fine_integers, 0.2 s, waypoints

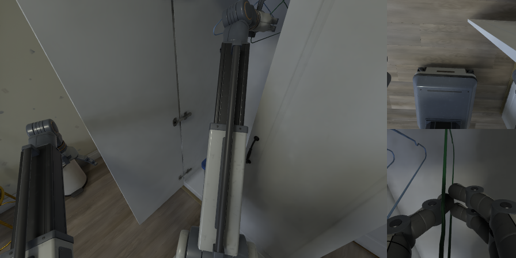R 316 -790 1324, 3 -98 -19, -100 -3 -2, 0, tips 0 -6 146, 12 5 147, -12 5 147. L 670 -26 826, 0 0 -100, 0 -100 0, 126, tips 0 75 145, 12 -74 147, -12 -74 147. Camera 19 -63 1437, 52 -55 -65, -73 -68 0
31641,-78962,132357,13653,-13477,11405,0,0,-602,14577,1151,501,14696,-1152,541,14666,66973,-2636,82646,-31401,14,27,12610,0,7515,14544,1151,-7409,14652,-1152,-7409,14653

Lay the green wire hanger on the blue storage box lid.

31642,-78964,132357,13652,-13476,11406,41,0,80,14277,1151,-84,14474,-1151,242,14391,66977,-2635,82646,-31409,13,14,12610,0,7516,14543,1151,-7410,14652,-1152,-7410,14652
